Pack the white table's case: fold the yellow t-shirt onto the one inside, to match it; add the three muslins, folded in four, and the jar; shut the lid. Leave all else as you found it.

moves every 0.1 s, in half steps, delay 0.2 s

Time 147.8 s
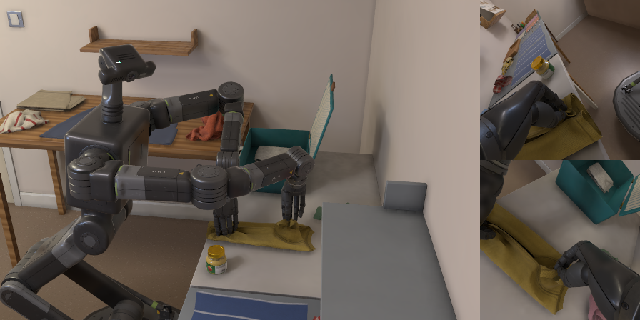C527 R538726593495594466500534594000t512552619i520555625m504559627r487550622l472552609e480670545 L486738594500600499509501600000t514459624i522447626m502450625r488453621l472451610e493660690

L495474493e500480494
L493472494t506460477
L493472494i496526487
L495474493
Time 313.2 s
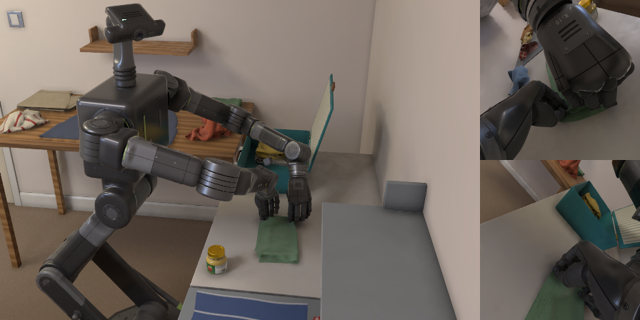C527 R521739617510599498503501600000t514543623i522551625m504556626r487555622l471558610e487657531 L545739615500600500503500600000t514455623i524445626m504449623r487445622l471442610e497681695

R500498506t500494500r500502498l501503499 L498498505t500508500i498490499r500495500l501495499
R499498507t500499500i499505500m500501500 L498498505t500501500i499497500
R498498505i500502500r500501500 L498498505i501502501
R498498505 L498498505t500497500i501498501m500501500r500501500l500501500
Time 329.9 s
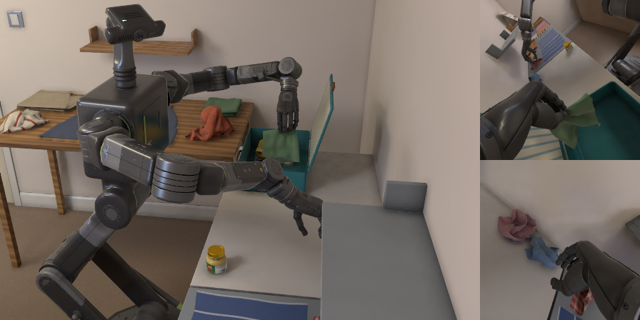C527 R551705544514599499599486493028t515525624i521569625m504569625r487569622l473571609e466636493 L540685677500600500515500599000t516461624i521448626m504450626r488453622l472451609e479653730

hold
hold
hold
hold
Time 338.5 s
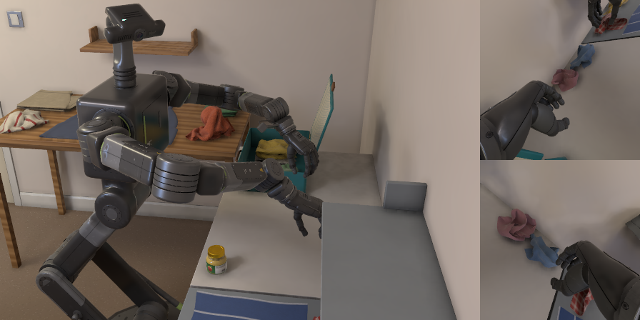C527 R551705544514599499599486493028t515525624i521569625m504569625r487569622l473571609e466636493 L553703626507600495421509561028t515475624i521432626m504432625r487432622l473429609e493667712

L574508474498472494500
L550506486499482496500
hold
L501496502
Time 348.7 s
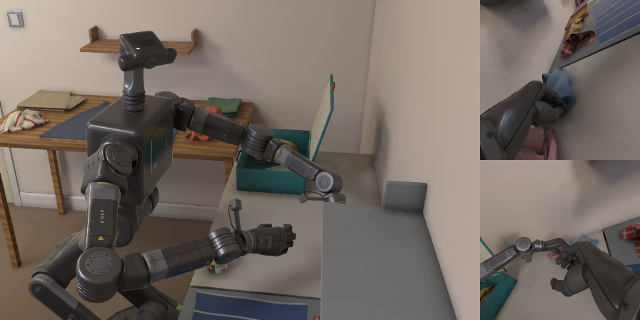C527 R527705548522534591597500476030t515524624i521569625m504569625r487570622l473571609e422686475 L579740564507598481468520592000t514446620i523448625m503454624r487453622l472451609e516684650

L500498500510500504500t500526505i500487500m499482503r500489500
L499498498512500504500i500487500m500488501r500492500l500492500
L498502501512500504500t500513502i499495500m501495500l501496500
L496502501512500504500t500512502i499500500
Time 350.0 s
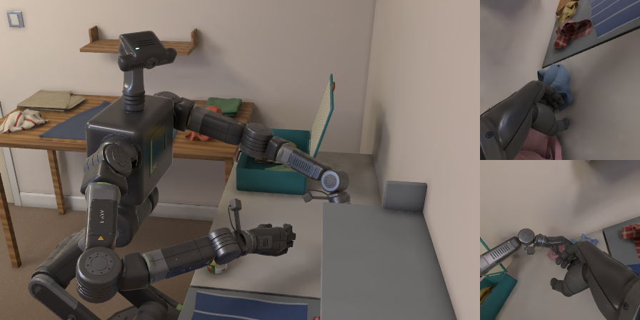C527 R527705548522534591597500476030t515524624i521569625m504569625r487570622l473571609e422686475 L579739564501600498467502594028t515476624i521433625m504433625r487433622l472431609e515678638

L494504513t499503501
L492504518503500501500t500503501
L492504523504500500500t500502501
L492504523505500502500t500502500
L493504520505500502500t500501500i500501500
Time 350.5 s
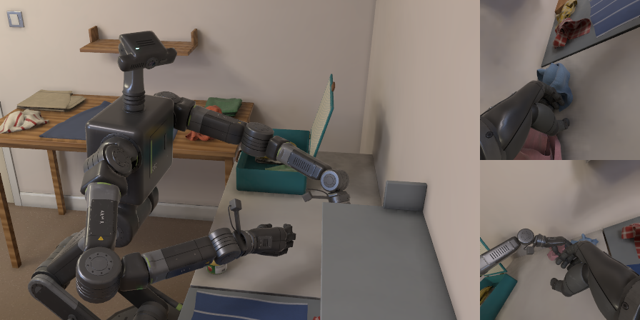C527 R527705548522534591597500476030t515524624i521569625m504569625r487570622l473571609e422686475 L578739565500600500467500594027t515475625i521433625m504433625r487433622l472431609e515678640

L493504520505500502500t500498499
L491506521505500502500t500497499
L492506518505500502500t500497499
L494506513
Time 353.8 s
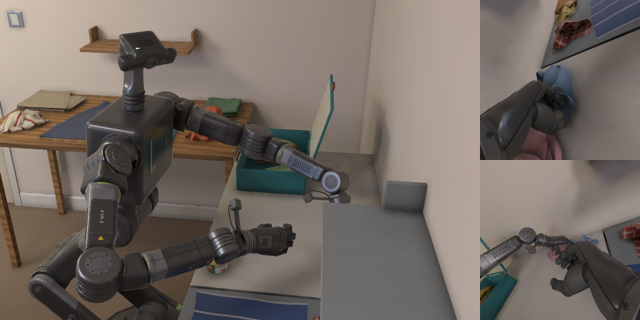C527 R527705548522534591597500476030t515524624i521569625m504569625r487570622l473571609e422686475 L578740563500600500467500594022t515472624i521436625m504434625r487434622l472433609e514678635

hold
L499504503t500496500i500505500m500504500r500506500l500506500
Lt500496500i500505500m500504500r500506500l500506500
Lt500496500i500505500m500504500r500506500l500506500
Lt500495500i500505500m500504500r500506499l500506500
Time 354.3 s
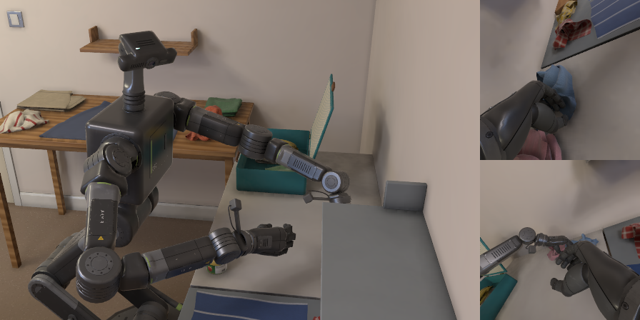C527 R527705548522534591597500476030t515524624i521569625m504569625r487570622l473571609e422686475 L579740562500600500467501595014t515468624i521440625m504439625r487441622l472439610e514678634

Lt500495500i500505500m500504500r500506499l501506500
Lt500494500i500505500m500504500r500506500l501506500
Lt499493500i500505500m500504501r500505500l500505499
Lt499492499i500506499m500504500
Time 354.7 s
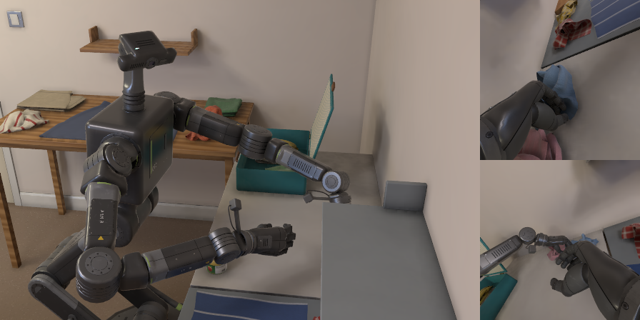C527 R527705548522534591597500476030t515524624i521569625m504569625r487570622l473571609e423686475 L579739563500600500467500594005t516465625i521446626m504444625r487449621l472447610e514677634

Lt499491499m500505500
Lt500491499i500504499m500506500
Lt500491499m500505500
Lt501481493i499510496m500503498
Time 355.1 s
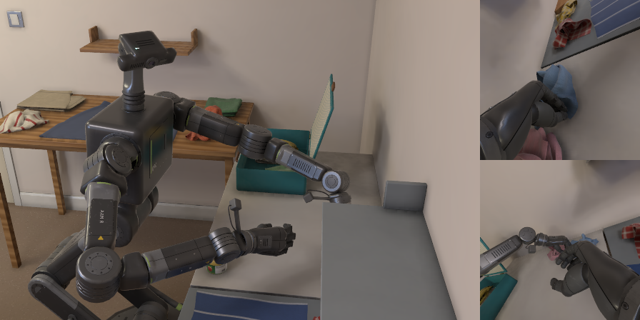C527 R527705548522534591597500476030t515524624i521569625m504569625r487570622l473571609e423686475 L579739563500600500467500594000t515461626i521450625m504450625r487453621l472451609e514677633

Lt503463484i497518492m501508495
Lt506453474i496523487m501511493
Lt507456475i496522488
L498504501t507458476
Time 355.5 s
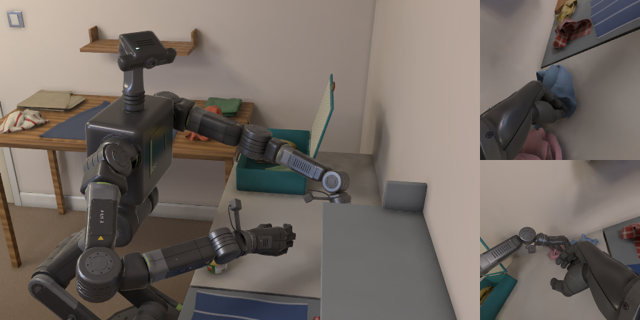C527 R527705548522534591597500476030t515524624i521569625m504569625r487570622l473571609e423686475 L579739563500600500467500594000t514456625i522452625m504453625r487453621l472451609e514677633

hold
L497502499
hold
hold
hold
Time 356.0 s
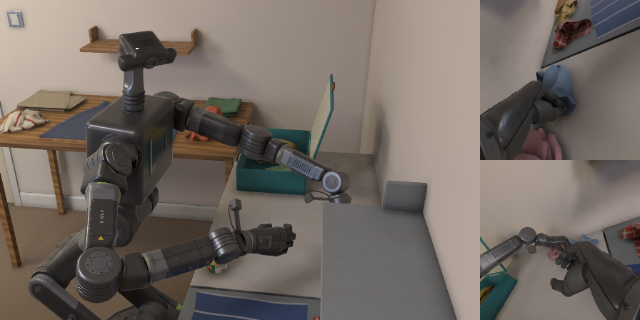C527 R527705548522534591597500476030t515524624i521569625m504569625r487570622l473571609e422686475 L579740563500600500467500594000t514453624i522451625m505452625r487453621l472451609e513677633

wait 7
L496490506
L493476509
L493466514
L491462515m500512494e516476539
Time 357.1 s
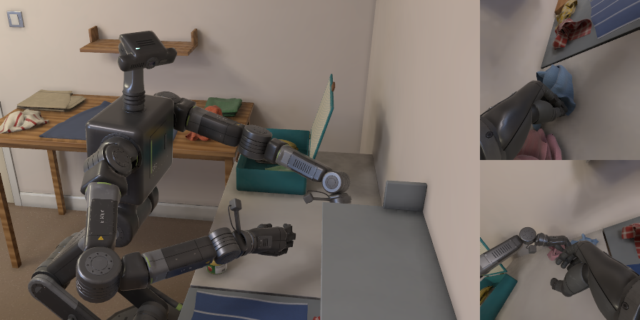C527 R527705548522534591597500476030t515524624i521569625m504569625r487570622l473571609e422686475 L578739562500600500467500595000t514453624i522450626m505452625r487453621l472451609e514677634

L491464515e513476532
L492462512e510478526
Lt502505501i499500500m500497500r500496500l500496500e506490515
L497488503
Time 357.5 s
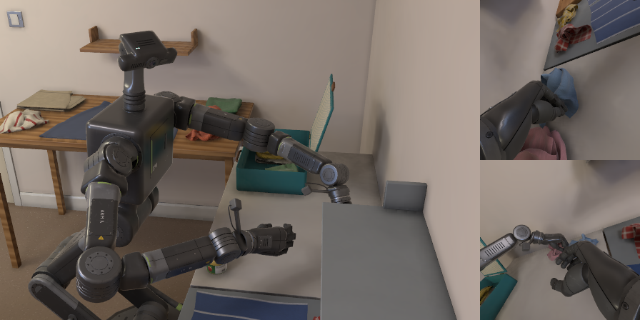C527 R527705548522534591597500476030t515524624i521569625m504569625r487570622l473571609e422686475 L577733564500600500467500594000t513452624i522450626m504452625r487453621l472451609e517674642

Lt501503500
Lm500499500
Lt501495498i500503499m500501500
hold
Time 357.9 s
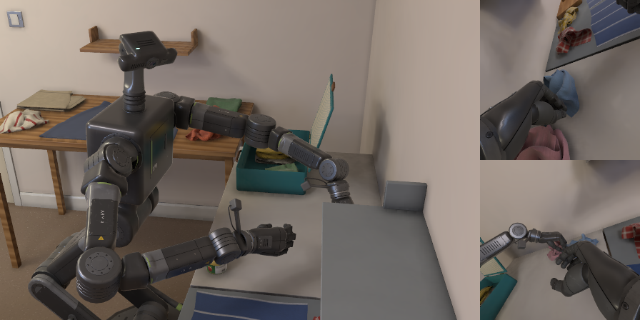C527 R527705548522534591597500476030t515524624i521569625m504569625r487570622l473571609e422686475 L577730565500600500467500594000t514457625i521449626m504450625r487449621l472448609e518672644

Lt501498499i500501499m501500500
Lm500500499
Lt501498499
Lt501496499i500502500m500501500
L498500501t501497499i500501500m500500501r500499500l500499501
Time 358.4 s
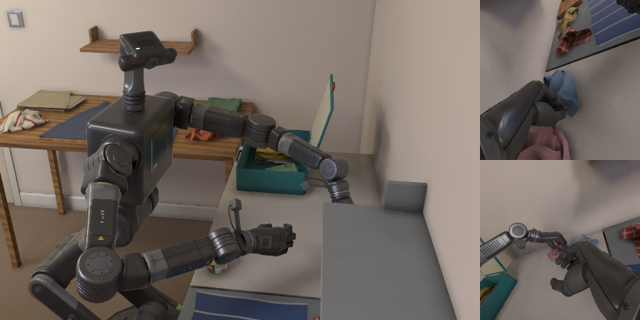C527 R527705548522534591597500476030t515524624i521569625m504569625r487570622l473571609e422686475 L577730565500600500467500594000t514458624i522449625m504450625r487449621l472447609e518672644

L499506498500504500500t501504500i500496501m500494501r500494501l499494501
L498512494500508500500t501513500i500490501m500493499r500488500l500489501
L499514492500508500500t501515500i501484501m500488500r501491499l501487500
L499514492500508500500i500484501m500488500r500491500
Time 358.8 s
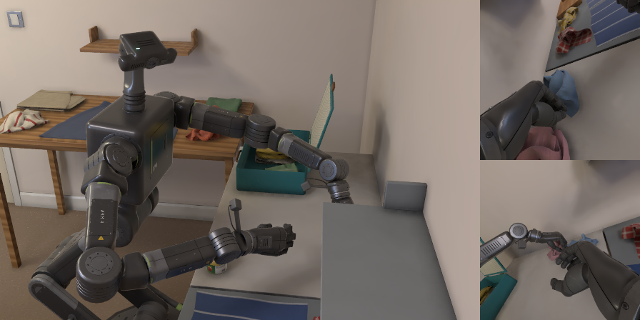C527 R527705548522534591597500476030t515524624i521569625m504569625r487570622l473571609e422686475 L577731565500600500468500595000t514459624i522450626m504448626r487447622l472445610e518673643

L500512494500508500500i500488499r500494500l501494499
L500512494500508500500i499496498
L499512492499508498500r500498500
L501512491
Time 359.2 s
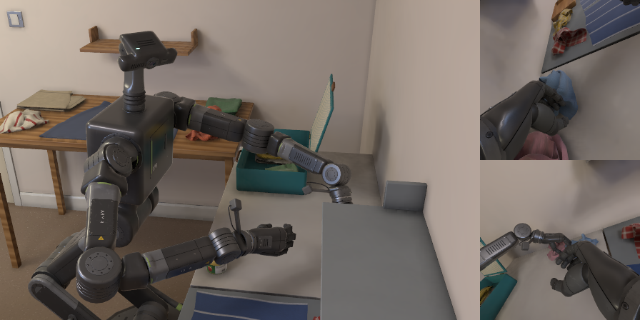C527 R527705548522534591597500476030t515524624i521569625m504569625r487570622l473571609e422686475 L577734563500600500474500596024t514473624i522433627m504435625r487435621l473432609e516674637

L501512493i500501500
L498508494500500500500e470494426
L495504498e477494443
L494500500e488496470
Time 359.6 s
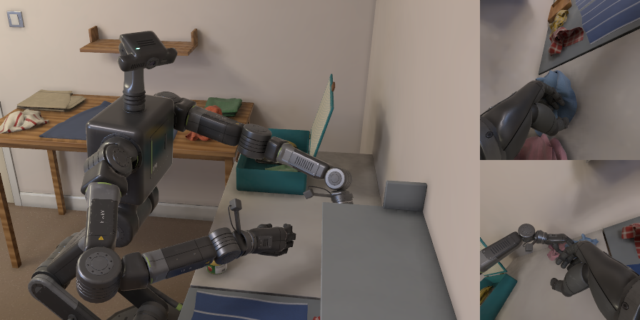C527 R527705548522534591597500476030t515524624i521569625m504569625r487570622l473571609e422686475 L578737561500600500477500597025t515474624i521433625m504433625r487433621l473431609e512675629

Le500500496
hold
hold
hold
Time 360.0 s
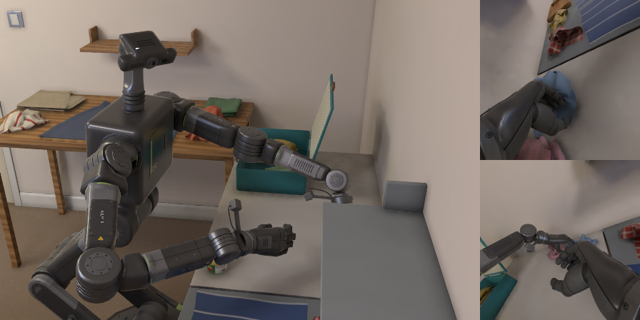C527 R527705548522534591597500476030t515524624i521569625m504569625r487570622l473571609e422686475 L577738560500600500477500597025t515474624i521434625m504433625r487433621l473431609e509674622

hold
hold
Lt500495500i500504500m500504500r500504500l500504500e507504512
L494498502i500505500m500505500r500505500e513506523
Lt500495500i500505500m500505500r500505500l500505500e510506520
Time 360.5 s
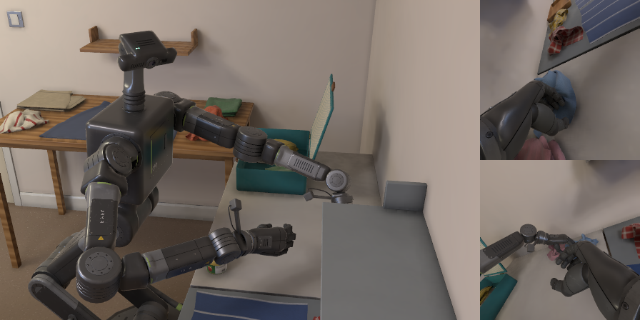C527 R527705548522534591597500476030t515524624i521569625m504569625r487570622l473571609e422686475 L577738560500600500477500597025t515474624i521434625m504433625r487433621l473431609e509674622

Lt500496500i500505500m500505500r500505500l500504500e505504507
L496496501t500496500i500505500m500505500r500505500l500504500
Lt500496500i500506500m500505500r500505500l500504500
Lt500496500i500506500m500505500r500505500l500504500
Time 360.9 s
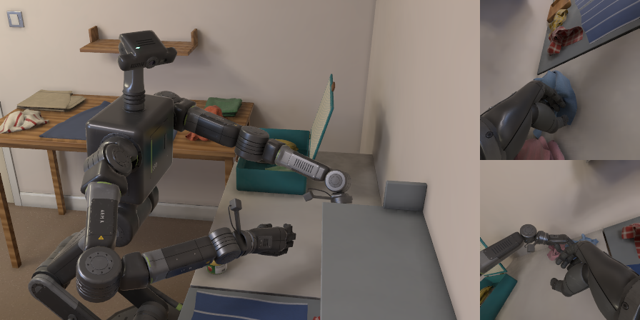C527 R527705548522534591597500476030t515524624i521569625m504569625r487570622l473571609e422686475 L577738560500600500477500597013t515468624i521440626m504439625r487439622l473436609e510675625

Lt500496500i500506500m500505500r500505500l500504500
Lt500495500i500506499m500505500r500505500l500505500
Lt500495500i500506499m500505500r500505500l500505500
Lt500495500i500505499m500506500r500505500l500505500
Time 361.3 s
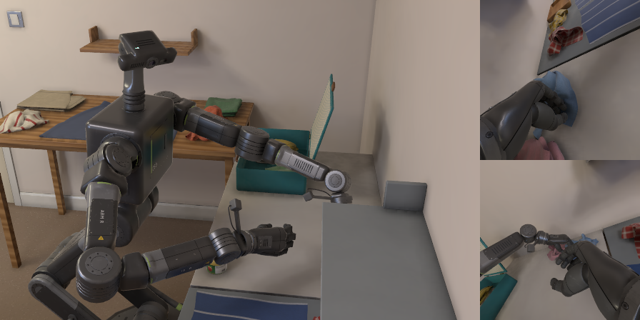C527 R527705548522534591597500476030t515524624i521569625m504569625r487570622l473571609e422686475 L577738560500600500477500597002t515463624i521447626m504446625r487445622l473441609e511675625

Lt500494500r500505500l500505500
Lt500493500r500503500l500505500
Lt501494499i499502499
Lt502485495i498509497m501505498
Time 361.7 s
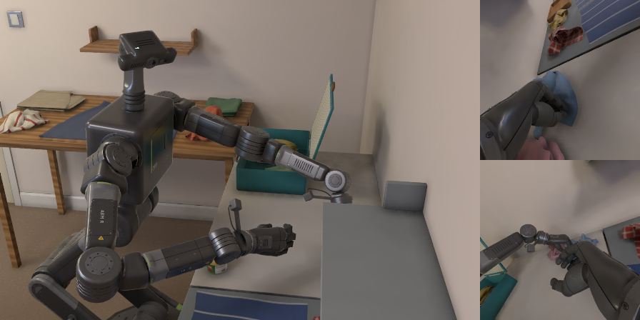C527 R527705548522534591597500476030t515524624i521569625m504569625r487570622l473571609e422686475 L577738560500600500477500597000t514460625i522450626m504452626r487452622l472448609e511675625

Lt503472488i498516493m501508495
Lt505460479i497523489m501511493
Lt507458477i498526487m502512493
Lt507459477m501512493
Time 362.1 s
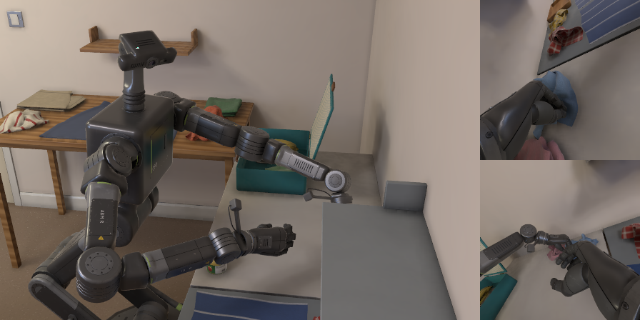C527 R527705548522534591597500476030t515524624i521569625m504569625r487570622l473571609e422686475 L577738560500600500477500597000t514456625i520449626m504453626r487453622l472451609e511675625

Lt506461477
hold
hold
hold
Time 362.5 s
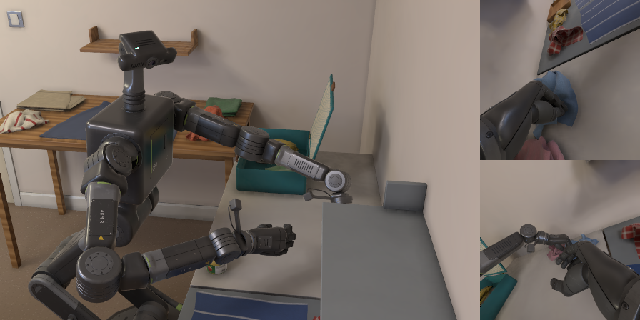C527 R527705548522534591597500476030t515524624i521569625m504569625r487570622l473571609e422686475 L577738560500600500477500597000t514452624i522450626m504453626r487453622l472451609e511675625

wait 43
L501492504501496497500i496524487
L498492505501490497500t506470483i496519490m501507494r500497500l500497500
L495492509500488496500t503493495i498504497m500493500r499489501l499490501
L491494510500488496500t502514500i500488501m499484500r499484501l499484501
L494494507500488496500t501518501i499487500m500487501r500485500l500484500
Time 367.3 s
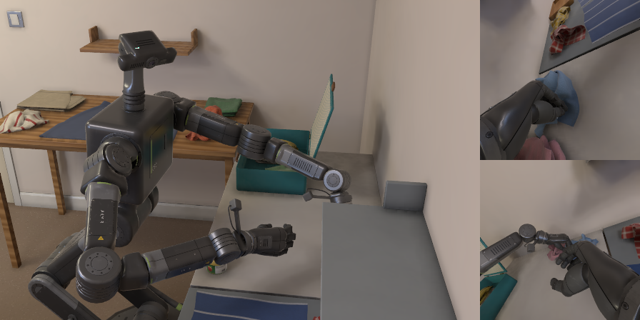C527 R527705548522534591597500476030t515524624i521569625m504569625r487570622l473571609e422686475 L577737560501600501473499596000t514451624i523448626m504451625r487451622l472449609e512675629

L495494504500488496500t500519502i499489500m500488500r501490499l501491499
L497496503502488495500i499494499l501495499
L497496503500488496500t500505500e509488516
L499500503
